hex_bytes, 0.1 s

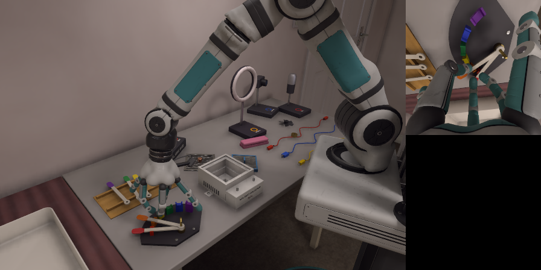R -121 546 620, -8 99 -13, -34 -15 -93, 20, tips 0 -17 146, 106 -34 135, 12 16 147, -10 14 146, -105 -34 135. Base. Camera 611, 0 46 89, 100 0 0

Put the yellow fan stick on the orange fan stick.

77C78E8058737D08C1E618007C782C8217FD7DD8168148267D983F8267DA7F37E1800800800
